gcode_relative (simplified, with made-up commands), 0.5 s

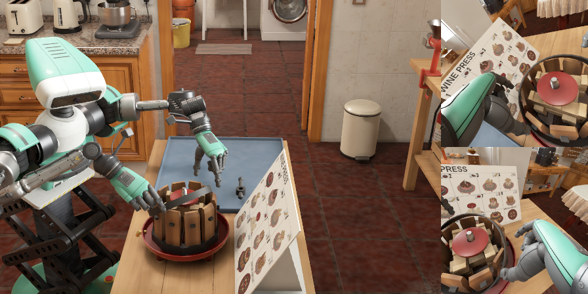R 605 -164 199, 17 44 -88, 96 -28 5, 49, tips 15 3 124, 15 91 125, 6 43 74, -10 40 66, -21 39 59. L 659 32 198, 0 -17 -99, -96 28 -5, 59, tips 15 3 125, 15 -97 126, 7 -44 75, -10 -40 66, -21 -39 60. Base. Camera 1422 -1146 1030, -46 76 -46, 86 52 0

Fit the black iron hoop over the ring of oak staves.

T1 G91 G1 X3.2 Y-9.3 Z-4.4 A-8.8 B-11.4 C10.5 S50.9
T2 G91 G1 X-20.7 Y20.8 Z-31.3 A-7.7 B-11.9 C10.9 S49.3
T2 M100 (thumb) 0.2 -4.3 0.2
T2 M100 (index) 0.1 3.1 -0.2
T2 M100 (middle) -1.0 0.0 0.1
T2 M100 (ring) 0.1 1.0 0.8
T2 M100 (little) 0.8 0.0 -0.1
